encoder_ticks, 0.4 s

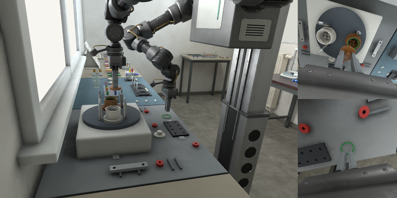R joints 64 11 -128 124 -68 -45 21, 230 -146 47, 0 0 -100, 3 -100 0, 8. L joints 93 -8 -111 77 -70 8 -3, 509 -31 222, -1 1 -100, 3 -100 -1, 21. Torso joints 893. Base. Camera 554 829 454, -21 -92 -33, -98 21 4
2777,2168,591,3456,1280,1542,2292,8,3101,1959,781,2919,1254,2138,2014,21,893,0,0,2048

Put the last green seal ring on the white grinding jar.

2776,2169,590,3455,1280,1540,2291,9,3073,1905,748,2795,1275,2160,1957,12,893,0,0,2048
